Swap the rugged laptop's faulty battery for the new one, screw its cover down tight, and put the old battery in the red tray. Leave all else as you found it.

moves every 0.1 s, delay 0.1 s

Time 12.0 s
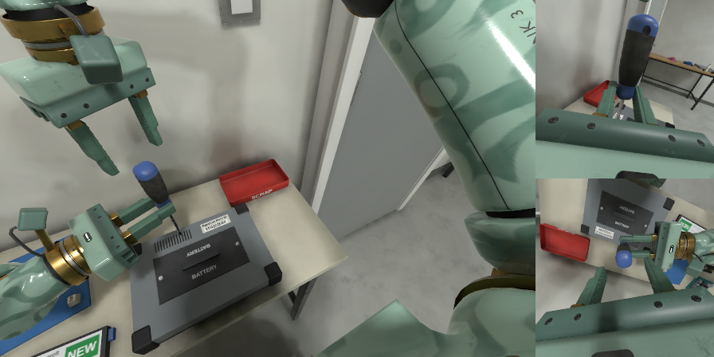C547 R451550307500600500450500414060e523500316 L453577308568500573573500432027e376526234

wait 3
R501499500
hold
hold
R501503499
R501509499
R500517500
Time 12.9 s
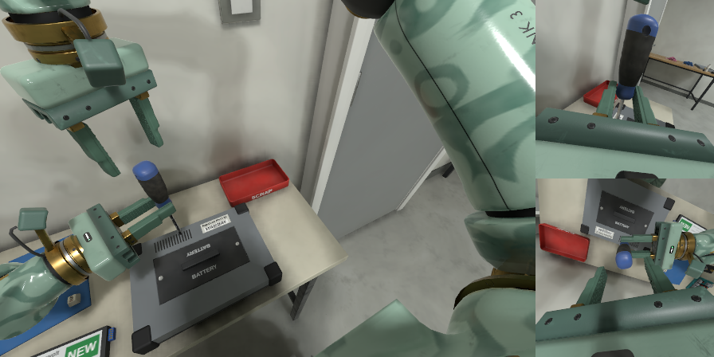C547 R452551307500600500450500413060e524500316 L453577308568500573573500432027e376526234

R500524500
R500527500
R501526500
R501520499
R500513499
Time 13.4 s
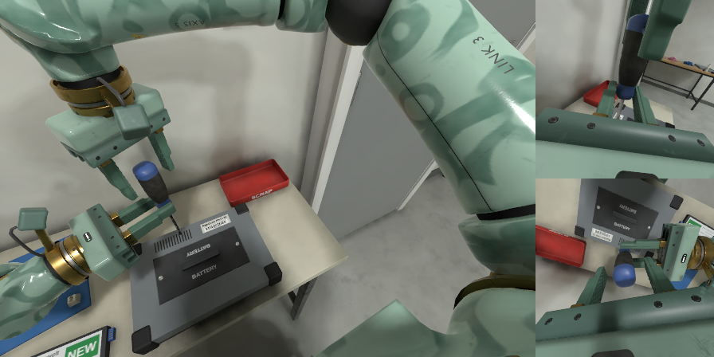C547 R452565307500600500450500414060e523507320 L453577308568500573573500432027e376526234

hold
R500501499
hold
hold
R501501500
R501502500
